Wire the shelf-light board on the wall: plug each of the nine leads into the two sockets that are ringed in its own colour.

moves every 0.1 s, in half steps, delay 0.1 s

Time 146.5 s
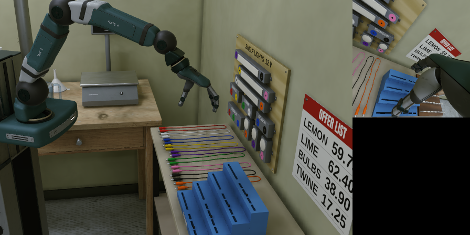C524 R520626562500600499597500475096t515488623i521606624m504606625e408554589

hold
R500496500
R500484500e500484500
R500468500e500466500
R500452500e500454500
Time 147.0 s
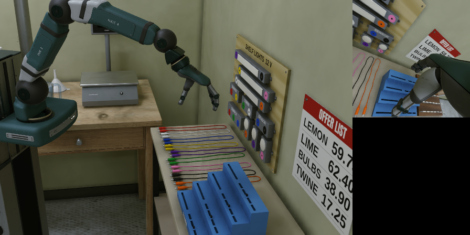C524 R520622562500600499597500474096t515488623i521606624m504606625e408551589

R498444499e497454501
R500448500e497456501
R500456500e500458500
R500458500e500458500
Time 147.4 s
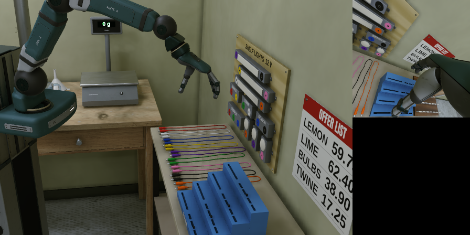C524 R520612562500600499597500474096t515488623i521606624m504606625e407542589

R500458500e500458500
R500458500e500458500
R500460500e500458500
R500464500e503458499
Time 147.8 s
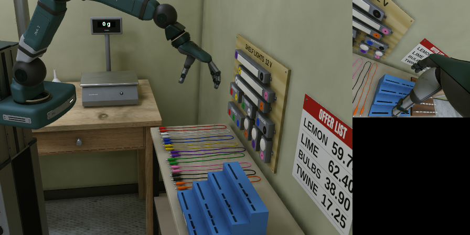C524 R520603562500600499597500474096t515488623i521606624m504606625e407533589

R500476500e503464499
hold
hold
hold
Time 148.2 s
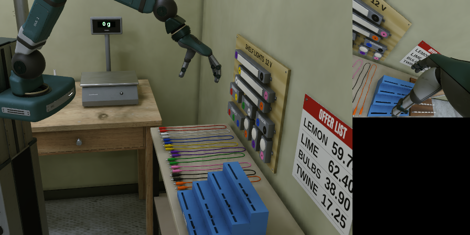C524 R520600562500600499597500474096t515488623i521606624m504606625e408529589

hold
hold
B500500497
B500500488
B500500473
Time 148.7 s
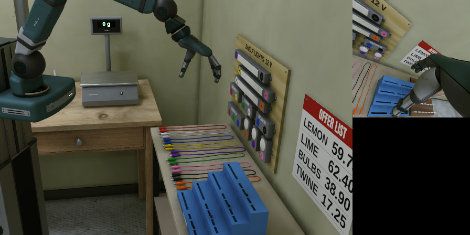C524 R520600561500600499597500474096t515488623i521606624m504606625e408529588

R500500496 B500500458
B500500445
R499500497 B500500435
R498500499 B500500428
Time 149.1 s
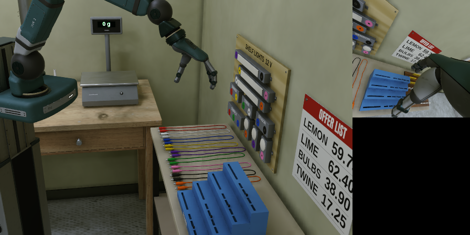C524 R513600540500600499592500462096t515488623i521606624m504606625e405529580

B500500424
R499500497 B500500423
B500500426
B500500432
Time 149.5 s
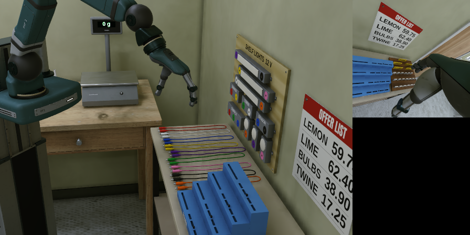C524 R495600507499600499582500443096t515488623i521606624m504606625e399529570

B500500441
B500500452
R501498503 B500500466
B500500482
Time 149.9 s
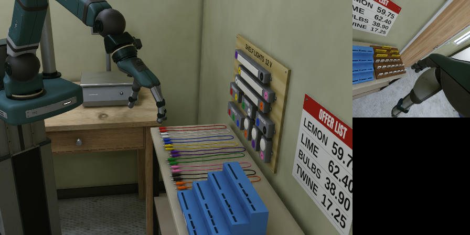C524 R478600485499600499572500430096t515488623i521606624m504606625e393529564

R501500503 B503500497
R501500503 B512500511
B526501523
R506502496 B540501535
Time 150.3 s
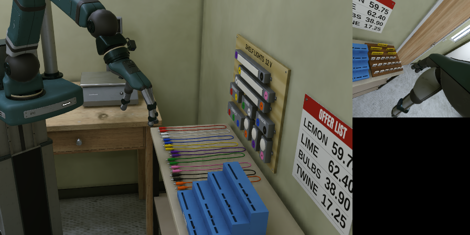C524 R480600484500600499572500430096t515488623i521606624m504606625e398529561

B551502543
R505504498 B559503550
B564503554
R501500503 B565503554
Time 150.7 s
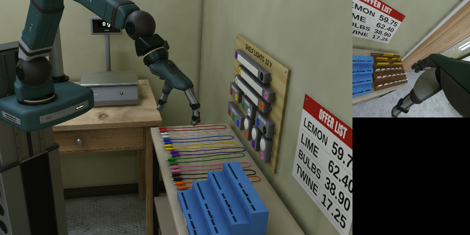C524 R511600487500600500580500440096t515488623i521606624m504606625e421529553

B564503553
B559503550
B551502543
B539502534
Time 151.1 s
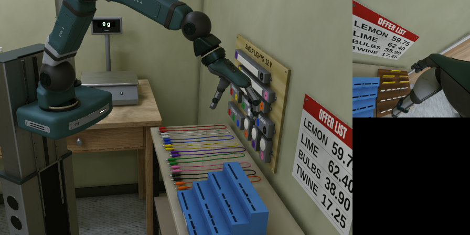C524 R547600495500600500588500453096t515488623i521606624m504606625e446529547

R496498500 B527501523
B513501510
R496496499
hold
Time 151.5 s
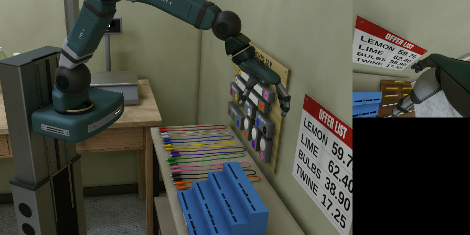C524 R560601499499600499591500458096t515488623i521606624m504606625e453529545

R496498500
R502502501
hold
hold
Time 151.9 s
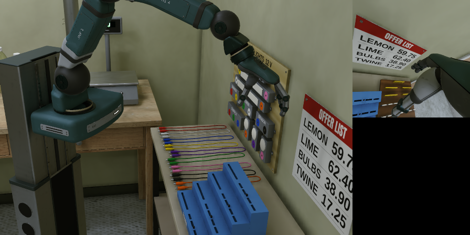C524 R559600499500600499591500458096t515488623i521606624m504606625e453529545

hold
hold
Ri498500500m500487500
Ri496500500m500461491
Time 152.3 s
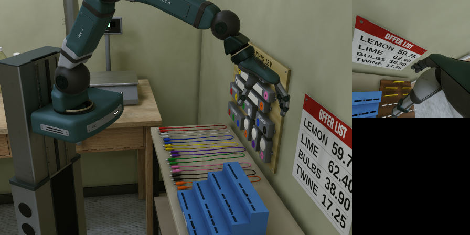C524 R559600499500600499591500458096t515488623i521606624m504606625e453529545

Ri495500500m501443468
Rm502452453
Ri498500500m502475459
hold
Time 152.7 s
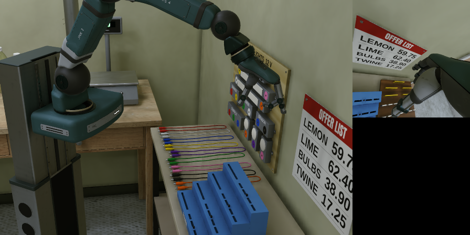C524 R559600499500600499591500458072t515488623i516604624m505546588e453529545

hold
Rm500500498
R496506511t500509501i499491501
R485518537503502497500t500511501i499489501
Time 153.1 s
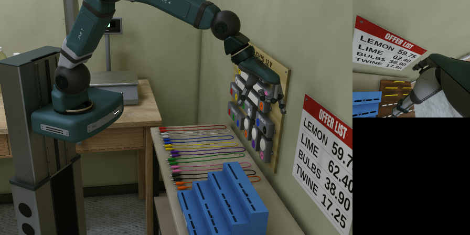C524 R559600499500600499591500458071t515488623i516605624m506543575e453529546

R474532569506502496500t500514501i500487501
R464542595509502495500t500511497i500487492
R459548608511500494500t500511491i500487487
R456550614511500494500t501513483i501488483
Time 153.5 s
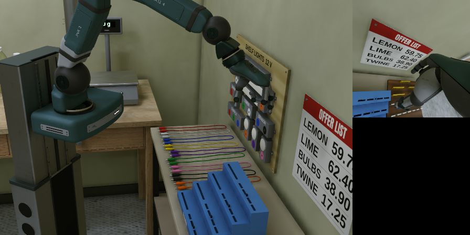C524 R553607514503600504590499457045t515504623i515586622m506543575e445524552

R457550617513498494500i501491489
R457550617513498494500t500511490i501492495
R457552617513496494500t499504496i500497499
R457552617514494497500t500503499i501497500
